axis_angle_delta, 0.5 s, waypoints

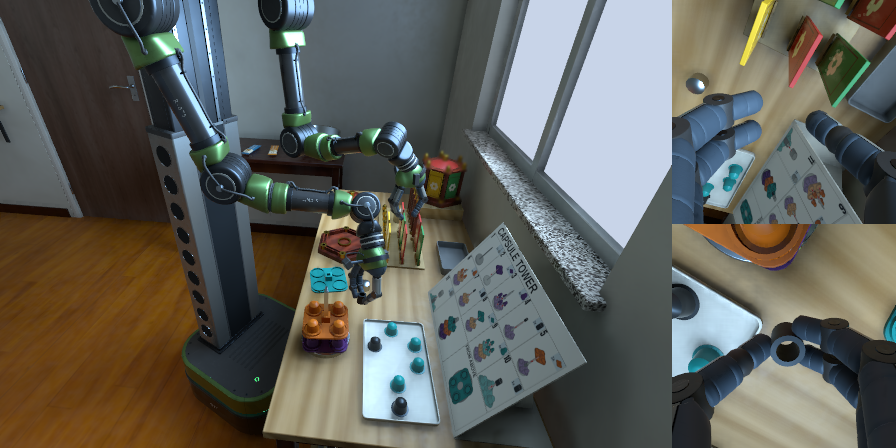R 521 -51 78, -8 -15 -99, -90 43 1, 14, tips 0 -16 145, 12 14 147, -12 16 147. L 520 218 203, 9 -9 -99, 68 73 -1, 30, tips 0 24 146, 12 -23 146, -12 -23 147. Base. Camera 809 -675 722, -44 73 -53, 85 53 3

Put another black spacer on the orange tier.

right position: 1.7 -9.4 10.0; rotation: 0.15 0.20 0.97 6.3; gripper: 0.0; thumb: 0.0 0.5 -0.2; index: 0.0 -0.4 -0.1; middle: 0.0 -0.4 -0.2
left position: 0.0 -0.1 0.0; rotation: 1.00 -0.03 0.09 0.1; gripper: 3.0; thumb: 0.0 0.0 0.0; index: 0.0 0.0 0.0; middle: 0.0 0.0 0.0
base: 0.0 0.0 0.0
